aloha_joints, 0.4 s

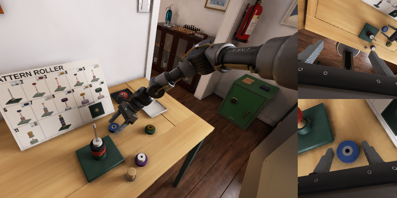R joints 68 36 -121 69 -1 22 -115, 594 -202 22, 25 70 -67, 94 -34 0, 68. L joints 136 8 -128 76 -74 51 150, 571 158 513, 0 0 -100, 0 -100 0, 110. Torso joints 843. Camera 205 89 582, 45 -64 -62, -76 -64 11
[2.372, 0.134, -2.237, 1.330, -1.291, 0.889, 2.618, 1.00, 1.181, 0.622, -2.111, 1.206, -0.013, 0.376, -2.010, 0.62, 0.843]

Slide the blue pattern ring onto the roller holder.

[2.371, 0.133, -2.238, 1.327, -1.291, 0.890, 2.617, 1.00, 1.171, 0.617, -2.108, 1.199, -0.006, 0.365, -2.012, 0.18, 0.843]
